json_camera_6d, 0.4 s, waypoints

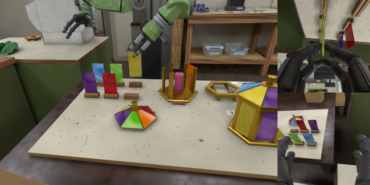R -288 -301 906, 6 85 -52, -99 11 7, 126, tips 18 -74 147, 18 74 147, -18 74 147, -18 -74 147. L -27 -173 773, -68 63 38, -5 48 -88, 0, tips 18 5 146, 18 -7 146, -18 -5 145, -18 5 146. Base. Camera 395, -4 -88 -48
{"right": {"position": [-0.288, -0.301, 0.906], "rotation": [-0.113, -0.513, -0.851, -0.992, 0.107, 0.068], "gripper": 0.126, "thumb": [0.018, -0.074, 0.147], "index": [0.018, 0.074, 0.147], "middle": [-0.018, 0.074, 0.147], "ring": [-0.018, -0.074, 0.147]}, "left": {"position": [-0.027, -0.173, 0.773], "rotation": [0.735, 0.613, 0.289, -0.054, 0.478, -0.877], "gripper": 0.000, "thumb": [0.018, 0.005, 0.146], "index": [0.018, -0.007, 0.146], "middle": [-0.018, -0.005, 0.145], "ring": [-0.018, 0.005, 0.146]}, "base": [0.000, 0.000, 0.000]}

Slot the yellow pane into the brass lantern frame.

{"right": {"position": [-0.288, -0.302, 0.906], "rotation": [-0.113, -0.514, -0.850, -0.992, 0.106, 0.067], "gripper": 0.126, "thumb": [0.018, -0.074, 0.147], "index": [0.018, 0.074, 0.147], "middle": [-0.018, 0.074, 0.147], "ring": [-0.018, -0.074, 0.147]}, "left": {"position": [-0.018, -0.211, 0.739], "rotation": [0.673, 0.461, 0.579, 0.410, 0.419, -0.810], "gripper": 0.000, "thumb": [0.018, -0.018, 0.132], "index": [0.018, 0.026, 0.124], "middle": [-0.018, 0.027, 0.123], "ring": [-0.018, -0.028, 0.123]}, "base": [0.000, 0.000, 0.000]}
